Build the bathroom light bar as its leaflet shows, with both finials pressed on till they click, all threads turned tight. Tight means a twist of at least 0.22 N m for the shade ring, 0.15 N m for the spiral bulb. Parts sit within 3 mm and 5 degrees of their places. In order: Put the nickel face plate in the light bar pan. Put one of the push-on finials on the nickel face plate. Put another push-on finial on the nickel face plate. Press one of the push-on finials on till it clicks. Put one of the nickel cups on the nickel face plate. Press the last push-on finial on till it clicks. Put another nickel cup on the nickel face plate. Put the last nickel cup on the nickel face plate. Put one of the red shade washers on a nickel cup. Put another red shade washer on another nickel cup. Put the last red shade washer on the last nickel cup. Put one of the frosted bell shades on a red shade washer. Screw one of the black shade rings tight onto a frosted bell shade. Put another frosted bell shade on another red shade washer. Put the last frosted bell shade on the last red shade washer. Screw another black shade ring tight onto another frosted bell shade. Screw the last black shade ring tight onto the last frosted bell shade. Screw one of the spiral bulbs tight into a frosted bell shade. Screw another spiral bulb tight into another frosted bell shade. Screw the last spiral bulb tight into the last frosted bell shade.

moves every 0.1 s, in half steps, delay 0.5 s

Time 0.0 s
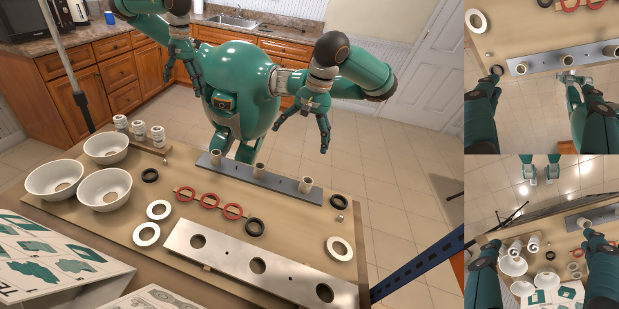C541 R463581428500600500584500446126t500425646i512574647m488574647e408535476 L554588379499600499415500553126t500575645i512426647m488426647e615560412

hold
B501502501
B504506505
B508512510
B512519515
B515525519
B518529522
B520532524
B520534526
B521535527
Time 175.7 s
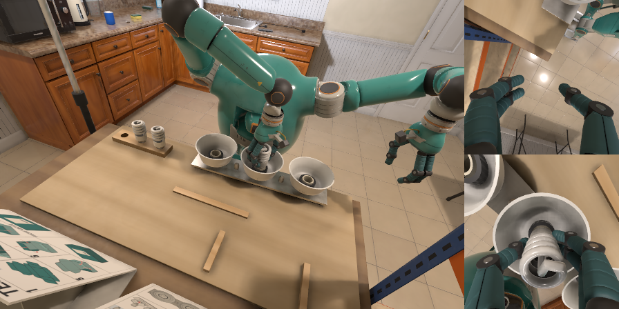C541 R534619385500600500411500454034t500473645i512524646m488525646e471526406 L626597363501600500489500599055t500536646i512464647m488464646e667554423

R500500500500396500500m500501500e482532478
R500500500500398500500i500501500
R499500503502398499500e482530483
R498500501502398499500
R499500498500396500500e488530484
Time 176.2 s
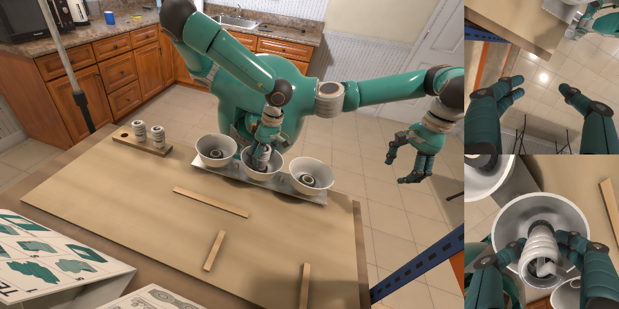C541 R534619385500600500440500420044t500469645i512530646m488530646e467531402 L626598363501600500489500599055t500536646i512464647m488464646e667555422

R500500500500396500500
R500500500500396500500t500504500i500497500m500496500e491530485
R500500500500398500500t500505500i500496500
R500500500500400500500t500505500m500496500e495524489
R499502498500416500500t500504500i500496500m500496500
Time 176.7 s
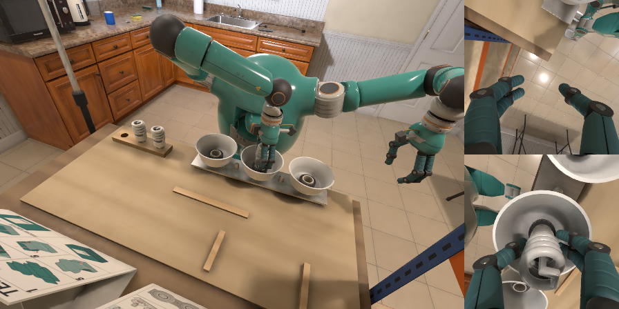C541 R534619385500600500522500402045t500468645i512530646m488530646e463538398 L626598363501600500489500599055t500536646i512464647m488464646e667555422

R500500500500446500500t500503499i500498500m500498500 L500500500
R500500500500490500500t500511496i500492498m500493498
R500500500501532502500t500518493i500486496m500487496
R501500502500568500500t500519493i500485496m500486496e508478509
R501498502500590500500t500519494i500484496m500485496
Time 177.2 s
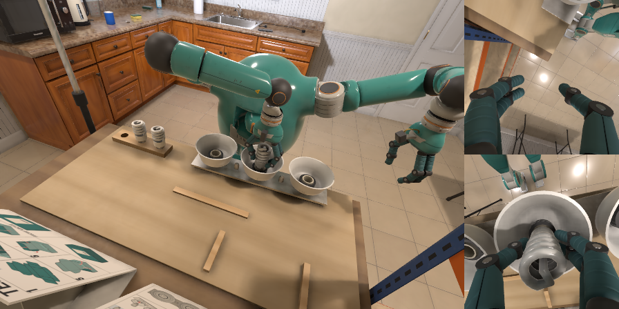C541 R533619385500600500593500462038t500473645i512528646m488527646e461546394 L626598363501600500489500599055t500536646i512464647m488464646e667555423

R501498502500600500500i500485496
R500500500500600500500e511470514
R500500500500600500500t500519493
R502500499498600501500
R502500499498602501500e518468517
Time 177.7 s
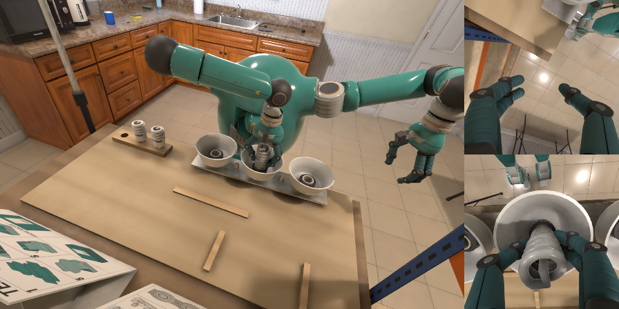C541 R533619385500600500587500451033t500475645i512526646m488525646e461544395 L626598363501600500489500599055t500536646i512464647m488464646e667555423

R501498497500598500500
R501498497500580500500
R501498497500558500500
R501498497499536498500e506484510
R501498497499522498500
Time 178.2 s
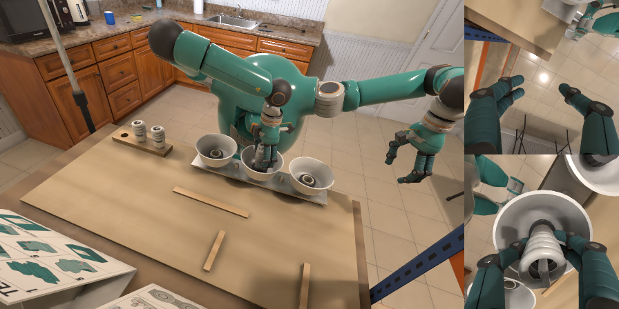C541 R534619385500600500521500402033t500475645i512526646m488524646e464538398 L626598363501600500489500599055t500536646i512464647m488464646e667554423

hold
hold
hold
Rt500510497i500493498m500493498
R498496497t500501500i500499500m500499500
